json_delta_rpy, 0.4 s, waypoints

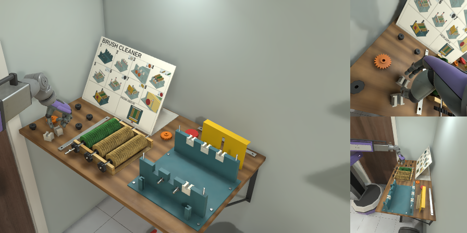R 655 285 46, -24 5 -97, 95 -19 -25, 33, tips 15 23 122, 24 72 123, 7 71 123, -9 32 78, -18 32 70. Base. Camera -12 -762 955, 66 47 -59, 61 -79 5

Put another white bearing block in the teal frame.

{"arm": {"position": {"x": 0.3, "y": -0.1, "z": -17.8}, "rotation": {"roll": 0.0, "pitch": -0.6, "yaw": 0.0}, "grip": 0.35, "thumb": {"thumb_x": 0.1, "thumb_y": -0.7, "thumb_z": 0.0}, "index": {"index_x": 0.0, "index_y": 1.0, "index_z": 0.0}, "middle": {"middle_x": 0.0, "middle_y": 0.9, "middle_z": 0.0}, "ring": {"ring_x": -0.1, "ring_y": -0.1, "ring_z": -0.7}, "little": {"little_x": -0.1, "little_y": 0.3, "little_z": 0.0}}, "base": {"forward": -0.4, "left": -0.1, "turn_left": 0.0}}
